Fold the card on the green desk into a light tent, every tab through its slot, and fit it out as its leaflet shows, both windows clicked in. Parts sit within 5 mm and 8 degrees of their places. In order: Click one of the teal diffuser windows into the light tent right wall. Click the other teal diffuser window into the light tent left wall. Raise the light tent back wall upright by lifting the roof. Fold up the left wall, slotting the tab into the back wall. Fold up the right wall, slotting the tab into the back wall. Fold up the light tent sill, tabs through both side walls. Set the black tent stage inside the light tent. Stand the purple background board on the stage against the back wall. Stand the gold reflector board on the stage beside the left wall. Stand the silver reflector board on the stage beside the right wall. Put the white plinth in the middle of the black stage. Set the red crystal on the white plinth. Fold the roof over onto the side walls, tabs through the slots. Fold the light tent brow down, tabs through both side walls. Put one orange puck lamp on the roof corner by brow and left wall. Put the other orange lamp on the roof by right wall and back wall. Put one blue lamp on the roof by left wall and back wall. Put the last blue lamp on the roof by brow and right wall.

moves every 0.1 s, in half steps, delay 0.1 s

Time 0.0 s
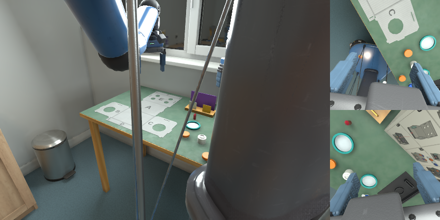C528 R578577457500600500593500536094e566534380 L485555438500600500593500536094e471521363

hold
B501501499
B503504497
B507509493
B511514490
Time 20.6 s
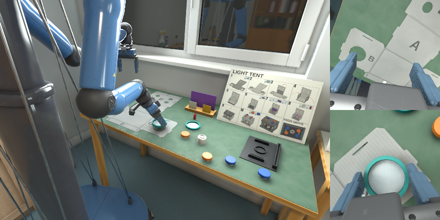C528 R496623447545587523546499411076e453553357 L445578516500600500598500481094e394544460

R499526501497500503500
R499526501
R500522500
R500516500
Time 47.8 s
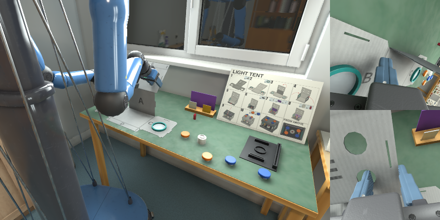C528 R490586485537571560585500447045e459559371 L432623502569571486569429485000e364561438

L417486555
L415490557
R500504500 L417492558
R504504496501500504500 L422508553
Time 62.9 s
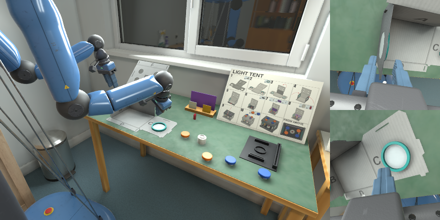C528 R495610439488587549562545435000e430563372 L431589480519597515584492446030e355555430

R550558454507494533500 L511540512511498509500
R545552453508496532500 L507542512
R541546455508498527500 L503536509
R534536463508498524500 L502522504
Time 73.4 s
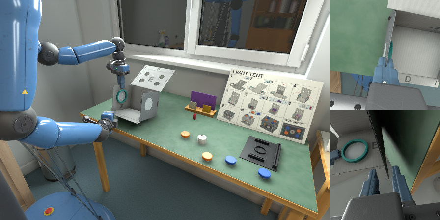C528 R432619452495522597486596477026e410557338 L439595491500600500585500447001e374540445

hold
R501502510
R499504523
R498506532
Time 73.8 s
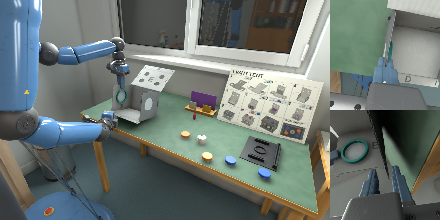C528 R432619454495522597486596477026e410557338 L439595491500600500585500447001e374540445

R499508535502502501500
R496508531
R496506524
R498502513
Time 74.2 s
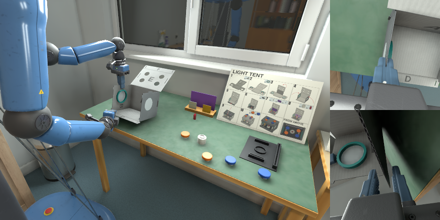C528 R432621461496521598486597478026e415559343 L439595491500600500585500447001e374540445

hold
hold
R501500498500500500474
hold
hold
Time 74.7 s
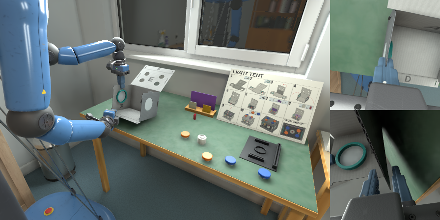C528 R432621462496521598486597478026e416560344 L439595491500600500585500447001e374540445

hold
hold
R499498502
hold
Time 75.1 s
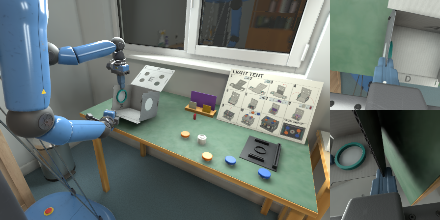C528 R432621462496522598486597478001e416560344 L439594491500600500585500447001e374540445

hold
L498500499500500500529
hold
hold
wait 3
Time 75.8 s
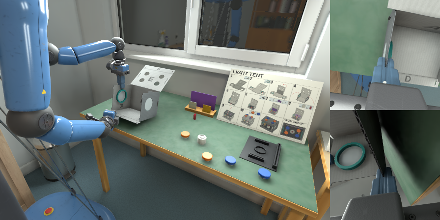C528 R432621462496521598486597478001e416560344 L439595491500600500585500447018e373540445

hold
hold
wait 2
R498502499492498504500 L500484500
R498504499487498508500 L500468500
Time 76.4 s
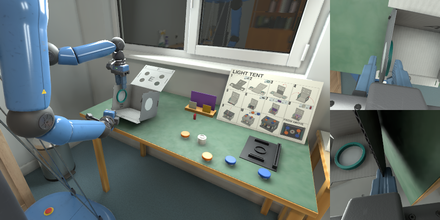C528 R432621462496521598486597478001e416560344 L439595491500600500585500447030e374540445

R498506499482500512500 L500460500
R498506499477500516500 L500458500
R498506499475500517500 L500460500
R500508500475500517500 L502466501
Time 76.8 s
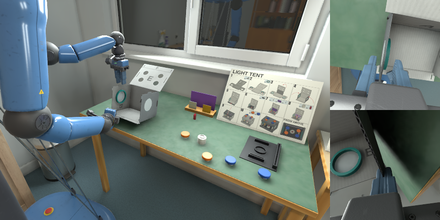C528 R431622462493534594478591466001e415559343 L439587491500600500585500447030e374539445

R500510500473500518500 L502472501
R500512500471500519500 L500484500
R502514501470500521500
R501514503469500522500
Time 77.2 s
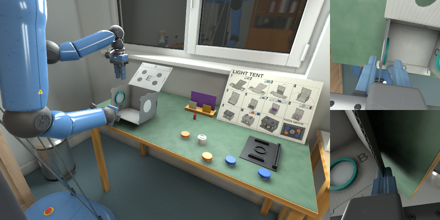C528 R431624462488551585468579448001e415560344 L439581491500600500585500447030e375538446

R501512503467500521500
R502512504468500520500
R502512504470500521500
R502508504469500522500
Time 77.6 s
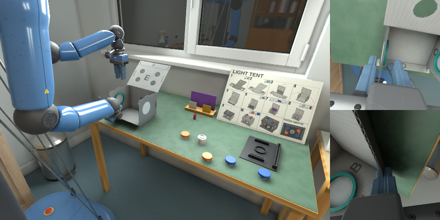C528 R432627463479567571457559432001e416561351 L439581491500600500585500447030e375538446

R502502504469500522500
R502500504470500521500
R501500503470498521500
R502498504470498521500
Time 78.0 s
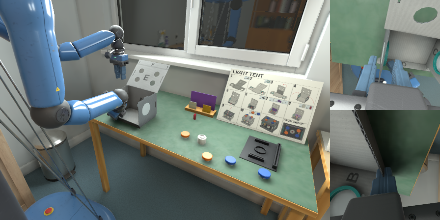C528 R433628463469578554450535421001e420563361 L439581491500600500585500447030e375538446

R501498506469500522500
R501500506469500522500
R502500504472500520500
R502500504477500516500
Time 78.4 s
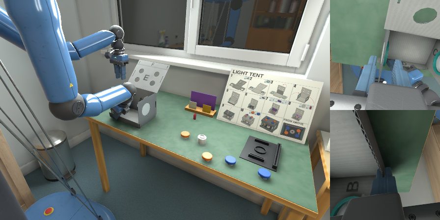C528 R433628464456583534447507416001e426563373 L439581491500600500585500447030e375538446

R501500503484500513500
hold
L501500498
hold
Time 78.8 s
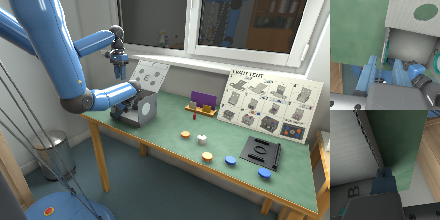C528 R434627465451583525446493416001e429562380 L439581491500600500585500447030e375538446

hold
R500500500500500500500
hold
hold
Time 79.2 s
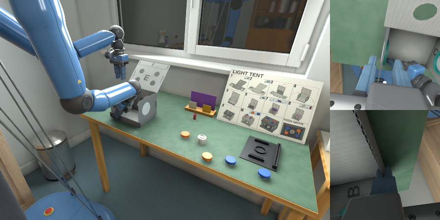C528 R434627465451584525446494416001e429563379 L439581491500600500585500447030e375538446

hold
R500502500499500502521
hold
hold
hold
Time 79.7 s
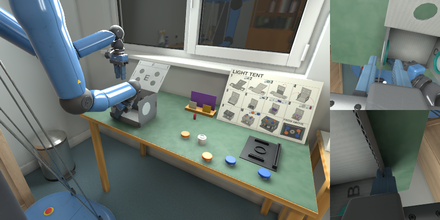C528 R434627465451583525446494416002e429563380 L439581491500600500585500447030e375538446

hold
hold
hold
hold
R509482494498500503500 L478500507501496498500
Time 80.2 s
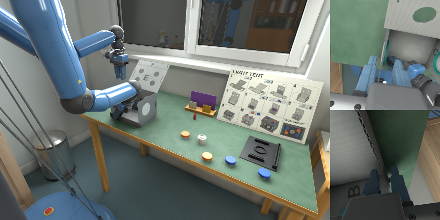C528 R434628465450583525446493416022e429562380 L439581491500600500585500447030e375538446

R519466486498500503540 L453502512503490495500
R522458459493502493540 L427504519504484493500
R520458429487504484540 L407504525506480492500
R522462412484506477540 L397502526505478492500
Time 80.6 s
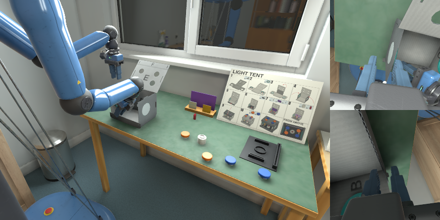C528 R437622461451584523446491416026e428563377 L430581494503600502588498453030e367544445

R533470407483510475500 L395502522505476492500
R548476409484512473500 L397504518507476493500
R562480414485514471500 L398504517507478493500
R572484420484516473500 L396502516506478494500
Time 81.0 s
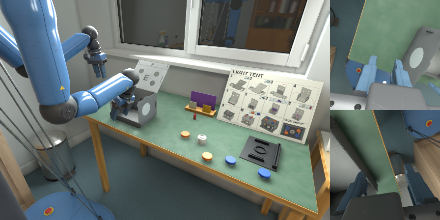C528 R445614441469594516438493422066e421563364 L407582499509599508595493469030e351554440

R578488425484516473500 L394500512506476494500
R583490428483516475500 L395500507506476494500
R579494430484518477500 L394500504506476494500
R564498446486514481500 L394498502507476497500
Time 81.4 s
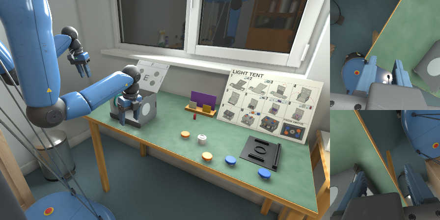C528 R461611424489599508428498431066e416563360 L383582501513598515598489486030e338559432

R545500465490510486500 L393496499508474498500
R524500482494506491500 L393496495507474500500
L393494492506472499500
L392492489506472502500
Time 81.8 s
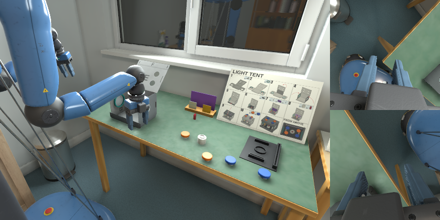C528 R471611416499600501422500437066e415563360 L360581501512597522599487504030e328562422

L392492486505472503500
L392490482505470503500
L398490481504470505500
L420492483504476505500
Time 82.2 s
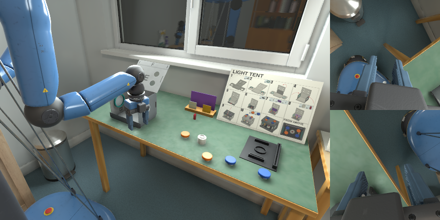C528 R471611416500600500422500437066e415563360 L336579498506596529596486525030e324563413

L446494488502484504500
L472498496501492503500
hold
hold
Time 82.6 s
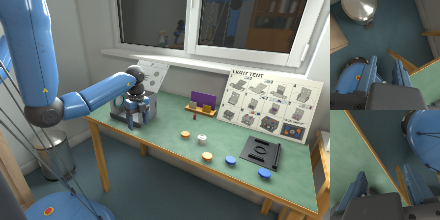C528 R471611416500600500422500437066e415563360 L323578495501595531592487537030e324563409

hold
hold
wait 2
R501500498
hold
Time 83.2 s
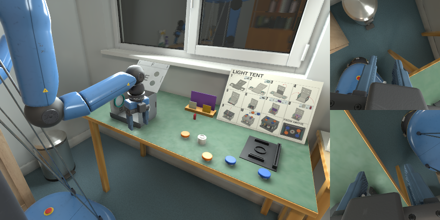C528 R472611416500600500422500437066e415563360 L323578495500595531592488537030e324563409

hold
hold
B501497501
B504488506
B508476512
